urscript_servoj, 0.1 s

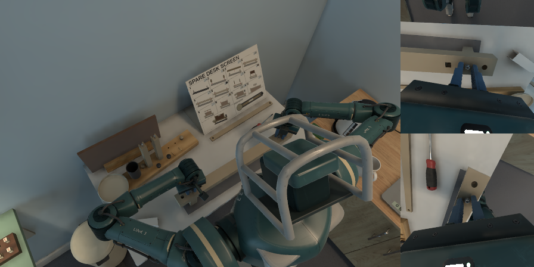R joints 20 87 -39 128 -104 77 -83, 307 -360 138, 0 0 -100, -82 -57 -1, 20. L joints 78 39 -97 128 -107 84 80, 314 110 138, 0 0 -100, 17 99 0, 20. Torso joints 484. Base. Camera -21 291 1220, 42 -29 -86, -56 -83 0
servoj([0.3525, 1.5232, -0.6839, 2.2377, -1.8160, 1.3354, -1.4542]) # right
rq_move(210) # right
servoj([1.3533, 0.6798, -1.6958, 2.2301, -1.8654, 1.4679, 1.4048]) # left
rq_move(210) # left
set_torso([0.484])
set_base([0.000, 0.000, 0.0000])

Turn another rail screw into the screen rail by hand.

servoj([0.3559, 1.5232, -0.6853, 2.2369, -1.8119, 1.3371, -1.9355]) # right
rq_move(255) # right
servoj([1.3088, 0.6844, -1.6487, 2.2323, -1.8821, 1.5027, 1.8750]) # left
rq_move(255) # left
